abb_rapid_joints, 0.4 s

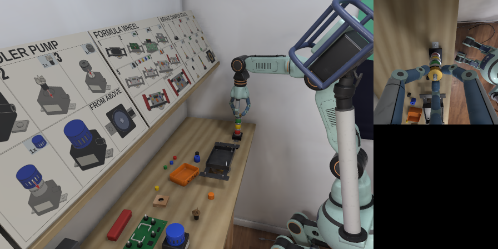R joints -1 6 76 0 84 -168, 497 10 138, 0 1 -100, -98 18 0, 29, tips 0 -23 146, 19 11 147, -20 11 146. Torso joints 26. Base. Camera -139 1116 691, 60 -67 -43, -76 -65 -4
MoveAbsJ [-1.2,5.9,75.8,0.0,84.0,-168.3], vmax, fine, tool0;
g_MoveTo 28.9;
Set_thumb [0.0,-22.7,146.3];
Set_index [19.0,11.0,146.6];
Set_middle [-19.8,11.1,146.3];
Set_torso [26.5];
Set_base [0.0,0.0,0.0];

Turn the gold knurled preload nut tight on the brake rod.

MoveAbsJ [-1.2,5.9,75.9,0.0,84.0,-166.3], vmax, fine, tool0;
g_MoveTo 9.5;
Set_thumb [0.0,-14.3,142.7];
Set_index [7.2,3.9,140.8];
Set_middle [-8.1,4.8,141.3];
Set_base [0.1,0.0,0.0];
